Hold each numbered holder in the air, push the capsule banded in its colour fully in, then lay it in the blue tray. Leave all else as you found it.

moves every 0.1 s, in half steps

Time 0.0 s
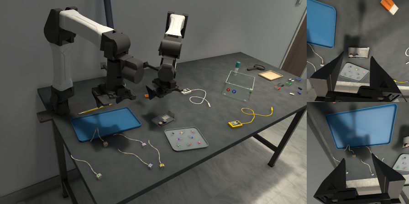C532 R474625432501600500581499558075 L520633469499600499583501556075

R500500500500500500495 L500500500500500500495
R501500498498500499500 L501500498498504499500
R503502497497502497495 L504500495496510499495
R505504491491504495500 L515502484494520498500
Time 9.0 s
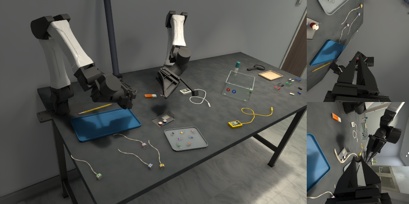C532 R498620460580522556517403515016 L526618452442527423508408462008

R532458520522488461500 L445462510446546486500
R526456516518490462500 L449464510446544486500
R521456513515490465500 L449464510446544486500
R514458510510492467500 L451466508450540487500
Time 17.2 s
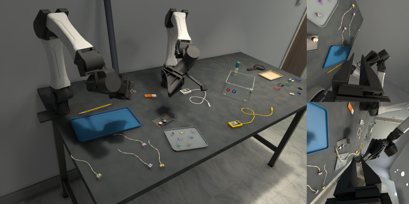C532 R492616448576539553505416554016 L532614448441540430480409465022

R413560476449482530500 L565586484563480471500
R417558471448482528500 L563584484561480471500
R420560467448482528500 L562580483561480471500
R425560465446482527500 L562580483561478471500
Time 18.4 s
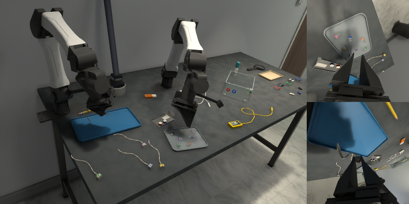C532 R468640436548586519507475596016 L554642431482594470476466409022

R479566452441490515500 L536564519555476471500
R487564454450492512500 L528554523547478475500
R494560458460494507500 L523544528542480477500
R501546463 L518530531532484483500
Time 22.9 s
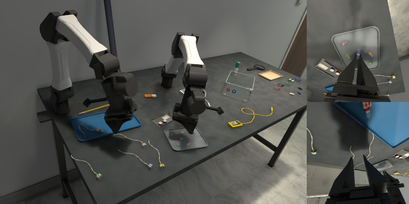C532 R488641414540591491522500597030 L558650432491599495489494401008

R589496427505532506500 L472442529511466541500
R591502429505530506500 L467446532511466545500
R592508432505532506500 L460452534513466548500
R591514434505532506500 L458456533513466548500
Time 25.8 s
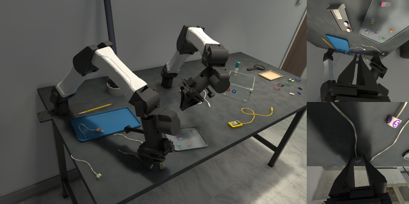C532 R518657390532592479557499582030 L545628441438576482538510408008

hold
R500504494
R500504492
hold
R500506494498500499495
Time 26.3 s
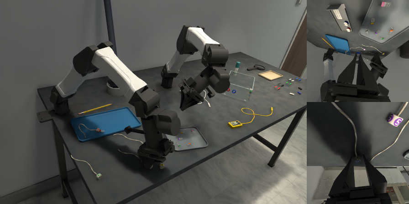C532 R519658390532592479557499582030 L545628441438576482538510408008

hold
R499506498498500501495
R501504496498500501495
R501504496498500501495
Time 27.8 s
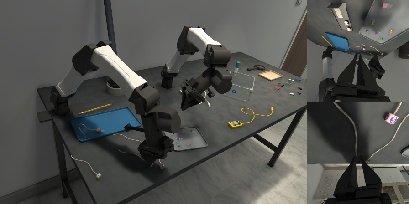C532 R519653390534592480557497582016 L546628441435574481542514410008

R481424555539498476500 L480488502518470543500
R478430573544496472500 L472482508524470545500
R478434585547496470500 L469478513528470546500
R480434592548494467500 L465474510527470548500
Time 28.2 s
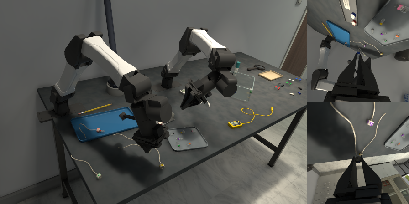C532 R515643396545589494555478580016 L544627441426563477550529418008

R485432596547494464500 L464472510527468548500
R487434598547494462500 L462470509525468549500
R487434603547494462500 L462462507521466548500
R487436605547494462500 L461458505519466548500
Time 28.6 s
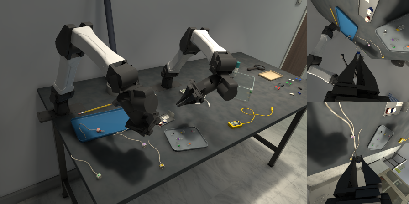C532 R511634409557581513549454575016 L540625444418551474553550431008

R487438605545496462500 L460460502519466548500
R487440605545496462500 L456460499519468548500
R489440603546494460500 L454462499519468548500
R491440600546494460500 L455460497518468545500
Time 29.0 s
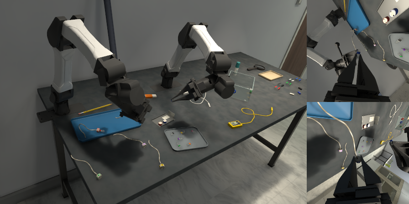C532 R507628424568568529539434564016 L534621447414537466550567446008

R491440598544494459500 L457460495518468545500
R492442596544494459500 L459460490516468545500
R495444593544494459500 L460460486514468544500
R499448585544494459500 L462458482514468544500
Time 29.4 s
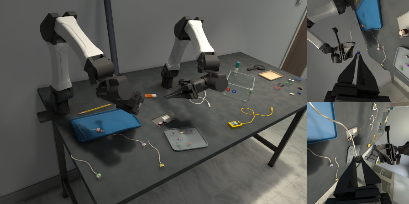C532 R503622439576549542526417549016 L527620451413525457543582463008

R503448578544494459500 L463454476510466543500
R510450570542496458500 L464448474510466543500
R515450559542496458500 L464446474508464542500
R521450548540496458500 L464446474508464542500
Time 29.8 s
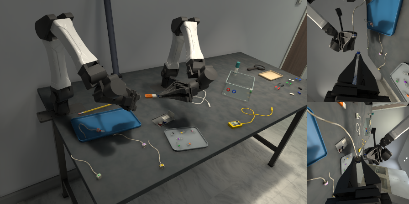C532 R502620451581529552514406530016 L520619451416515447530593479008

R527448535536496457500 L468448476507464540500
R528446523530496457500 L472452477505466537500
R527444514522498461500 L479458479503470532500
R519444508513498464500 L487464481501476525500
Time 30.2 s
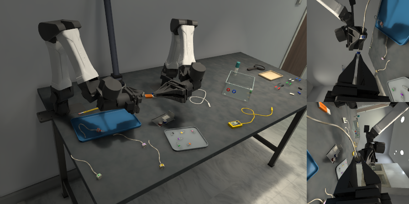C532 R505620455583509555503401511016 L515616450423506437516598489008

R509450505507498471500
R503462503
hold
hold
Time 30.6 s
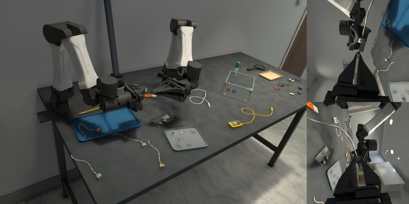C532 R507614456583498555492401508016 L514613448427501432511599489008

hold
hold
hold
R500504500499498502500 L495500503500502500500
R501508498499498504500 L491502508503506497500
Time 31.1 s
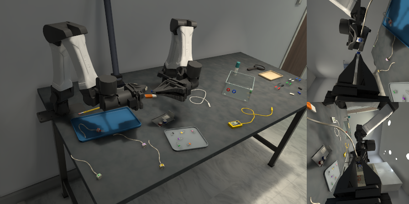C532 R507613456583497555491401508016 L514612448427500432510599489008

R501508496 L489502509503510497500
R503508497 L488502511506510495500
R503508497499498504500 L489502509505510497500
R503506497 L491502510505508497500
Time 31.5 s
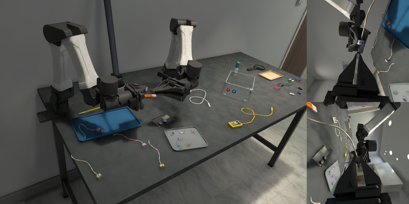C532 R507614455583498556492401509016 L513612449425502434511599490008

hold
hold
L496500505502504499500
R500504500
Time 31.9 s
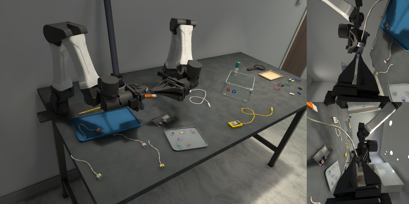C532 R508614455583499556492401509016 L512612449424503435511599491008

hold
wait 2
R502500499503502503500
R506496495507504504500
R506496494508506507500
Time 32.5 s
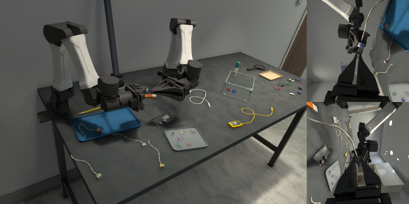C532 R508614455583499556492401509016 L512612449424504435511599492008

R506494494510506507500
R510494495508506507500
R512496495509506505500
R516496490507510504500
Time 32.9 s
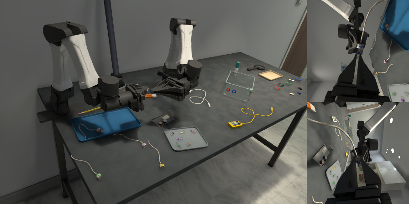C532 R509614454584499554495400506016 L512612449424504435511599492008

R519494485506514502500 L496500507500504500500
R525492474504520501500 L489502522502514501500
R531492466502526499500 L481504536504522501500
R529492465501526498500 L480504540504524501500
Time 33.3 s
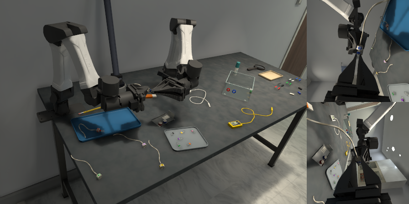C532 R510613454585499552496400505016 L512612449424503436511599492008

R529492467 L480504540
L480504538504524501500
hold
R529492467501526496500 L478504539504526501500
R537488453495534490500 L470506556505534504500
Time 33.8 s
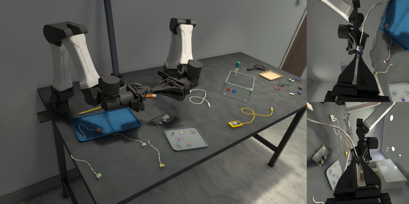C532 R510613453586499551496400505016 L512612450423504436511599492008

R549482435489546482500 L463508574509546505500
R559476418487558479500 L454510595511558505500
R566468401490568478500 L450510610512566508500
R566468399492570479500 L449510612512568508500
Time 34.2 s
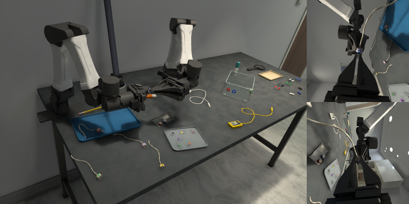C532 R511614452587497550493401508016 L511612451422503438511599492008

R563468402 L454510609
L455510607
R560468407498564485500 L456510602513562506500
R547476429497550489500 L465508581511550505500
R533482454499536491500 L473506554508534502500
R517490478498520493500 L487502528504520501500
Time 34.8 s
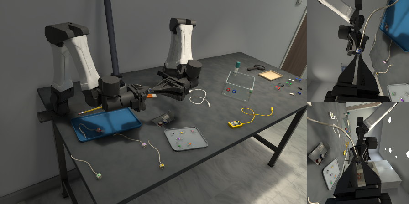C532 R511613453587497550491401509016 L511612451422503437511599492008

R502496501497506497500 L498500506502506499500
R493500508499498498500 L504498493501498498500
R490504514498492499500 L508496488498494499500
R490506514
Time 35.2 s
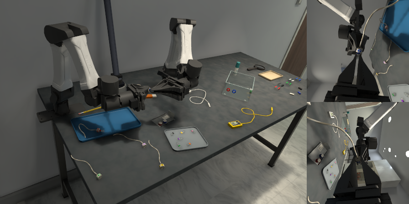C532 R510613454586496551490401509016 L512612450423504436511599492008

L507498490498494499500
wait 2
R498502501498498499500 L499498498498500499500
R501500496498500499500 L495498503500502500514
R501500496498502499500
L498498501500502500500
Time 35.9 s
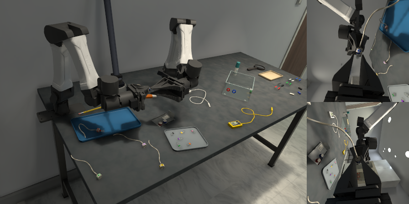C532 R510613454586496551490401509016 L512612450423504437511599492022

hold
L500500500
R497504497495498503500 L506502500501500496500
R492504493490496505500 L515502500505498491500
R482508490481492509500 L524506497512496483500
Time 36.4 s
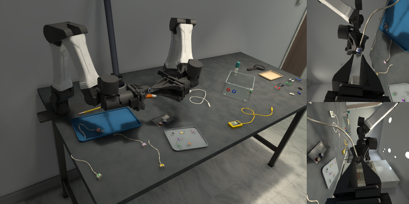C532 R510612453586497551490401512016 L513611450423505436513599492022

R474514490471488514500 L535512496516494474500
R465524491463484520500 L542524494525494466500
R458534493459482525500 L545540495533494462500
R453550498457482531500 L546552493538494459500
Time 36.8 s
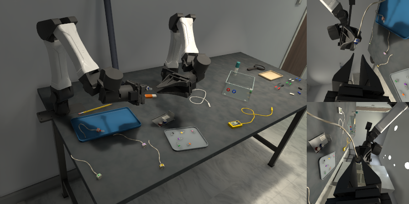C532 R508610449584509553490406532016 L519609446427518434527596496022

R446562505458482533500 L546560493542494458500
R443566510458480535500 L543566490542494458500
R442564512456480535500 L541570489543496457500
R443560508455480532500 L540572485543496457500
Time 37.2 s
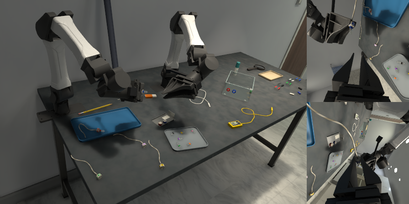C532 R504615449578529555496414551016 L525614442434539436544589510022

R443558503453480532500 L541570481541494456500
R443558501451480531500 L544572480539494455500
R446556498449480529500 L544572478537494455500
R449556495448480526500 L545572476535494454500
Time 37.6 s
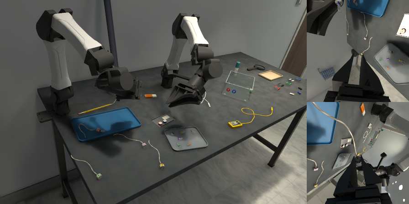C532 R498620449569549553500427568016 L530621436445559441559577523022

R454556492448482526500 L544570474535494454500
R459556490447482524500 L544570472535492454500
R464558487445482523500 L546570472535492454500
R472560481444484520500 L543570475535492452500
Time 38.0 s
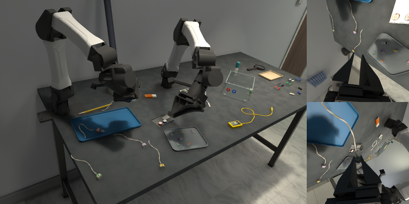C532 R494627449559567545499444583016 L535629429459575448572561533022

R477562478442484518500 L542570477534492452500
R480564475440484517500 L539570481534492452500
R483562472441484515500 L536572484533492454500
R488562469441486515500 L535572488535490454500
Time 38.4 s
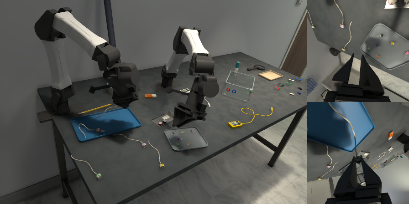C532 R490636449549581533495465594016 L539637422477587457581542542022

R490564470442486514500 L531570493534488456500
R495564469442486514500 L530566499534488456500
R497562470444486512500 L526562504532488457500
R501560469451490508500 L524554511529490461500
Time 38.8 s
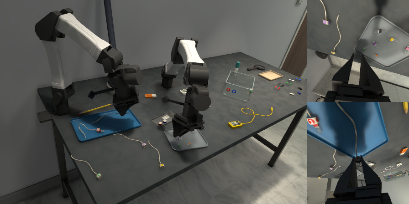C532 R488645448539590516489487599016 L541646419496594468585521548022

R504560472463494505500 L520544517525490466500
R506548475 L519530518520492475500
R511532478
R514516481489498495500 L512510514
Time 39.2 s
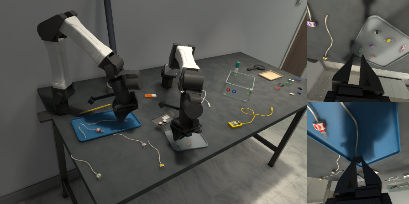C532 R487653446536593507488498599016 L543651420507597475586507551022

L509506511508496494500
L506506508506496495500
hold
hold
